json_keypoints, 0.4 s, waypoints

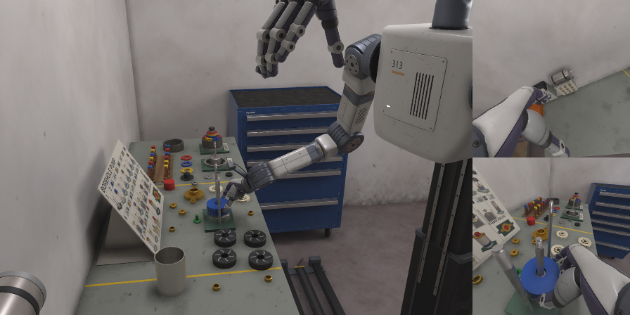R 383 -538 869, 52 -15 -84, -26 -97 1, 48, tips 14 4 125, 14 88 126, 6 45 63, -10 43 56, -22 42 51. L 531 191 1496, 0 0 -100, -100 0 0, 96, tips 15 12 123, 21 -106 124, 4 -106 125, -13 -107 122, -28 -104 102. Base. Camera 823 665 1589, -35 -85 -39, -92 38 -1
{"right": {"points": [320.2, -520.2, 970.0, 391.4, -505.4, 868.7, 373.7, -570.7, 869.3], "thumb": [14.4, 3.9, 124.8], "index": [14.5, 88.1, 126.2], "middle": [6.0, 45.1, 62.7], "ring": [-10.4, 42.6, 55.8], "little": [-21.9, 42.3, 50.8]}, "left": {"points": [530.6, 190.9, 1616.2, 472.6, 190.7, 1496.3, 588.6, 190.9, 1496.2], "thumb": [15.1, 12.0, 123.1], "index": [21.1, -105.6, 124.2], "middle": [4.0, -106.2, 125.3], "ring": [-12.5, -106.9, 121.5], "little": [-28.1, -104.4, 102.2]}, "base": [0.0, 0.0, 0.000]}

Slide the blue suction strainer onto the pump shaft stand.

{"right": {"points": [320.9, -520.6, 962.5, 392.0, -503.1, 860.7, 373.1, -573.0, 861.3], "thumb": [14.6, 0.4, 124.6], "index": [15.0, 90.7, 126.0], "middle": [6.0, 45.1, 62.6], "ring": [-10.6, 42.9, 55.7], "little": [-21.0, 41.3, 51.4]}, "left": {"points": [530.4, 191.2, 1616.2, 472.5, 190.8, 1496.2, 588.5, 191.0, 1496.2]}, "base": [-0.1, -0.5, 0.000]}
